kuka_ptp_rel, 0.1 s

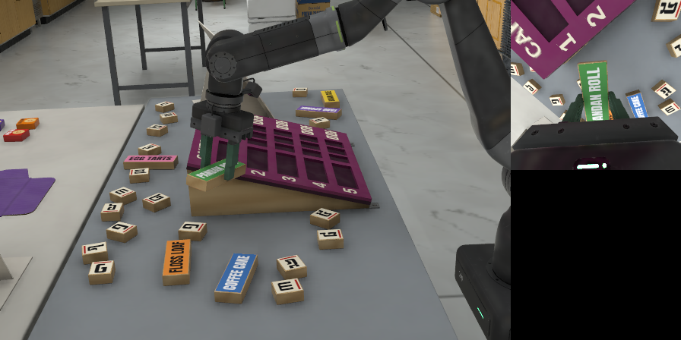R joints 3 36 68 1 67 -61, 642 -96 946, 16 1 -99, -83 54 -13, 45. Torso joints 346. Base. Camera 547 1097 1424, 2 -93 -38, -100 0 -5

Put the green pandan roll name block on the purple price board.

PTP_REL {A1 2.85, A2 -0.66, A3 -0.20, A4 0.53, A5 -0.28, A6 -8.10}
GRIP(33.8)
